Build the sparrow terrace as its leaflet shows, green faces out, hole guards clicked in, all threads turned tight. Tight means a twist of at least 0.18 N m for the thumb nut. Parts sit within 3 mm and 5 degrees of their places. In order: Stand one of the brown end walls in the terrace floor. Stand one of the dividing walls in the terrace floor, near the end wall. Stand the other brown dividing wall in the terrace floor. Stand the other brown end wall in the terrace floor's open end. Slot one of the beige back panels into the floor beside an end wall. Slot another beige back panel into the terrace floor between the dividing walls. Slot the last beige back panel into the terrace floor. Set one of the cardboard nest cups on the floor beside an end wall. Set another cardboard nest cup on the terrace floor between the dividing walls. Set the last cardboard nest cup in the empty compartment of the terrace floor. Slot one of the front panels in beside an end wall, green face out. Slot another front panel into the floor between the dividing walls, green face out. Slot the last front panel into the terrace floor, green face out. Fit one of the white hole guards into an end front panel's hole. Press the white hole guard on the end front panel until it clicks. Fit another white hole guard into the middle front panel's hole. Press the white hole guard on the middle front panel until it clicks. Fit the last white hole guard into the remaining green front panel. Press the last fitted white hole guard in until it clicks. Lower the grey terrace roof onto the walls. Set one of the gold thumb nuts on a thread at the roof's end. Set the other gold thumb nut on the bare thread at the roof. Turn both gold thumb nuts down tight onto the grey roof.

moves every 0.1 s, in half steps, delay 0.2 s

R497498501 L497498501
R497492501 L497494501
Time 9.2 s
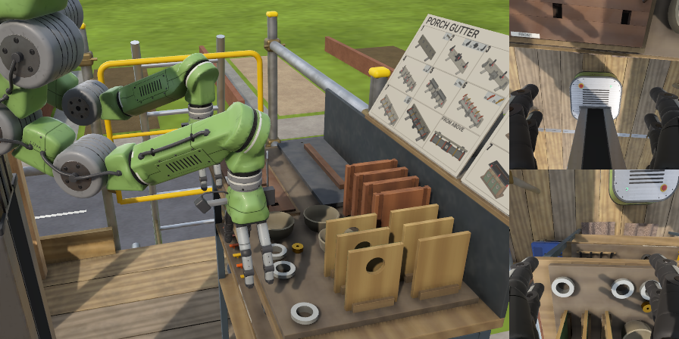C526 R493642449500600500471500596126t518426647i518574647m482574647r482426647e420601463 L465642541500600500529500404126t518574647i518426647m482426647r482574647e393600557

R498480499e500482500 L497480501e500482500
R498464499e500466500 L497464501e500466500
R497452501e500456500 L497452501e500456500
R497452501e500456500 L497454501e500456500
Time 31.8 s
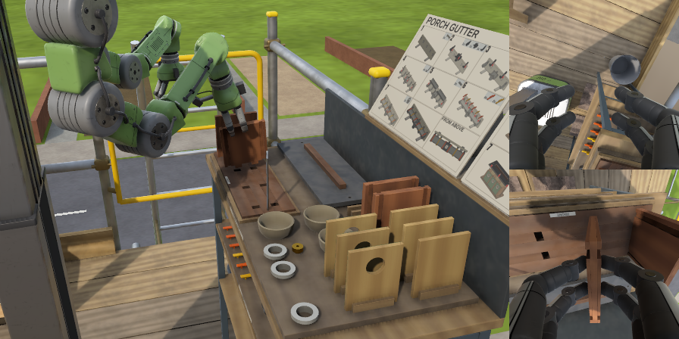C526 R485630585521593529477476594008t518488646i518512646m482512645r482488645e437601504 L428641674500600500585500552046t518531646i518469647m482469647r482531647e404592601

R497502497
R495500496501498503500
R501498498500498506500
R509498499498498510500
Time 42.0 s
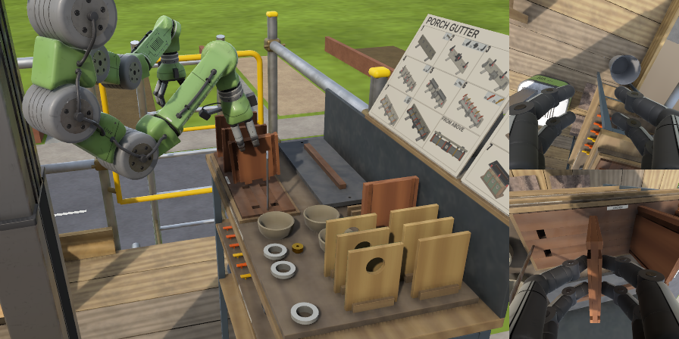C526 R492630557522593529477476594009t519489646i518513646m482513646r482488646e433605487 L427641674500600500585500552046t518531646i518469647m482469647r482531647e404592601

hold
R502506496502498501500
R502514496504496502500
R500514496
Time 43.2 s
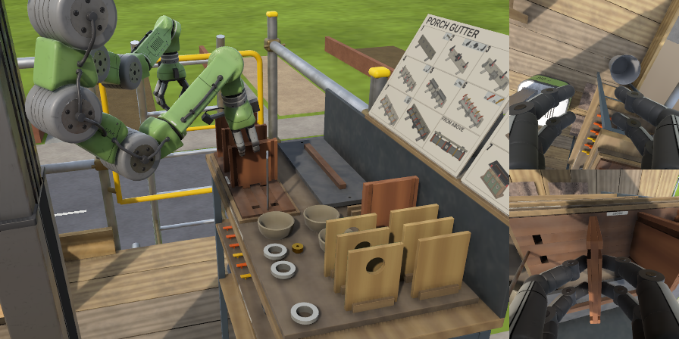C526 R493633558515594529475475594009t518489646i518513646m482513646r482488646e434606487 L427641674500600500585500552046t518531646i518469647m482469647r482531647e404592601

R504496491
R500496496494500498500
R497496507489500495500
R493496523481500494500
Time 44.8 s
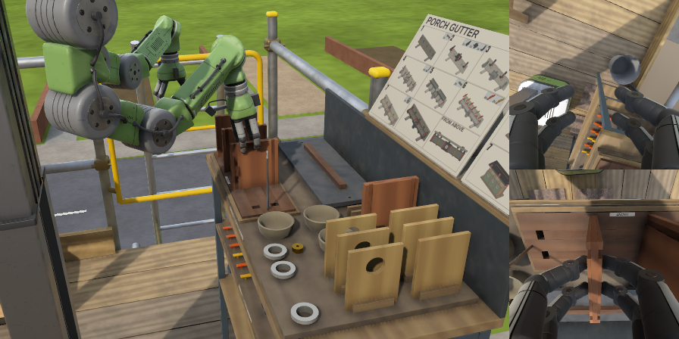C526 R493635566516599505475499597009t519489646i518513646m482513646r482488646e441598502 L428641674500600500585500552046t518531646i518469647m482469647r482531647e404592601

R499494497t500499500i500501500m500501500r500499500
R500470496502500501500t500499500i500501500m500502500r500499500
R508446492t500498499i500501499m500502499r500499499
R532444476501500503500t500494500i500505500m500505500r500495500
R558460459t500494500i500505500
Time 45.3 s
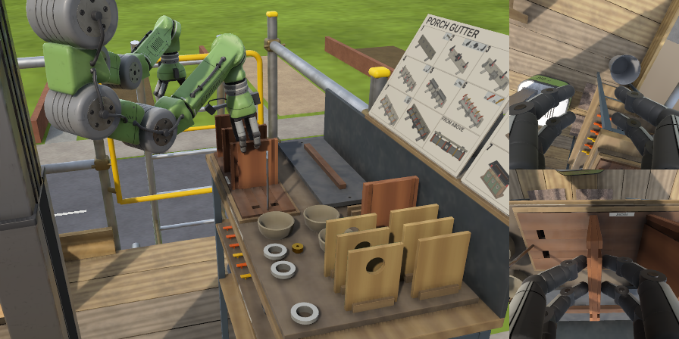C526 R493633565516599506474499597014t519486647i518515647m482515647r482485646e441597502 L428641674500600500585500552046t518531646i518469647m482469647r482531647e404592601

R582476443501502503500
R597486434r500497500
R602490427499502502500
R600492427m500501500r500499500
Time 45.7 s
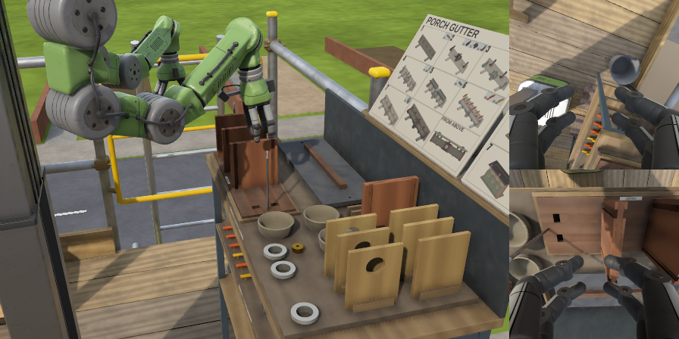C526 R504624558514599506475497597024t519480647i518520647m482519646r482481646e447592502 L427641674500600500585500552046t518531646i518469647m482469647r482531647e404592601

R600494425498500499500e557476489
R598494426498500499500e557474487
R596492425498502499500e560472486
R597492423
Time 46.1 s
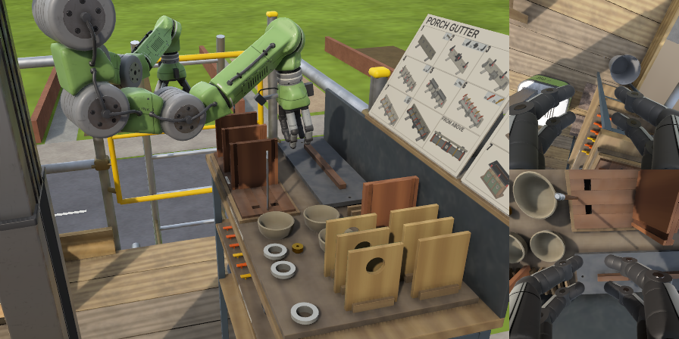C526 R526622543513599506476498597025t519480647i518520647m482520646r482480646e459588499 L428641674500600500585500552046t518531646i518469647m482469647r482531647e404592601

R598492421
R596494421499500497500
R596494421497500497500
R593496422
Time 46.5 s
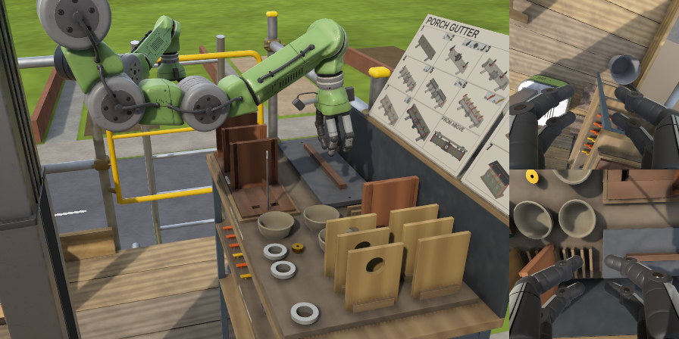C526 R550621525512599505476498597025t519480647i518520647m482520646r482480646e476580494 L428641674500600500585500552046t518531646i518469647m482469647r482531647e404592601

R584504427
R570514436498500499500
R545530458
R520538482500500500500
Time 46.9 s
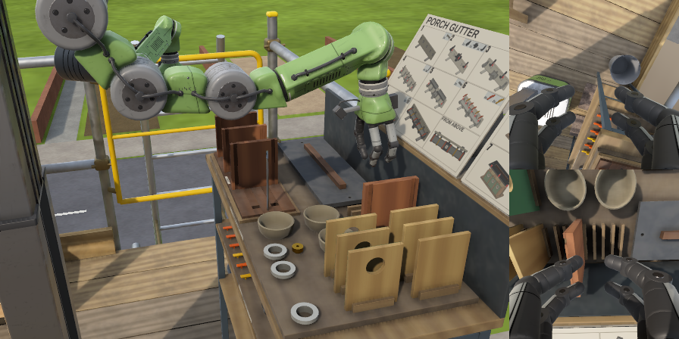C526 R568621511512599504476500597025t519480647i518520647m482520646r482480646e486574490 L428641674500600500585500552046t518531646i518469647m482469647r482531647e404592601

R502528494
R498510499
hold
hold
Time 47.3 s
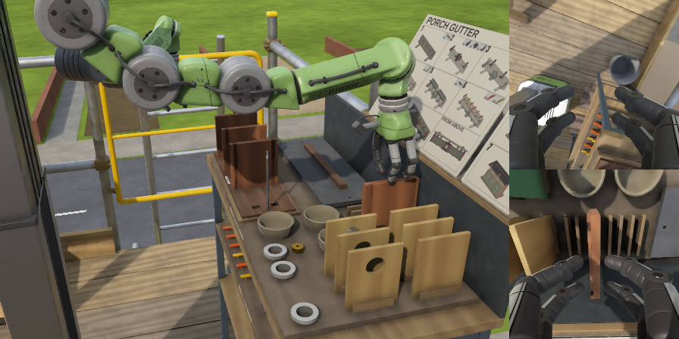C526 R574628505511599503476500597025t519480647i518520647m482520646r482480646e491571488 L428641674500600500585500552046t518531646i518469647m482469647r482531647e404592601

R496514498
R498530499t500503500i500497500m500498500r500502500
R496536498t500505500i500495500m500495500r500508500
R498528499i500495500r500509500
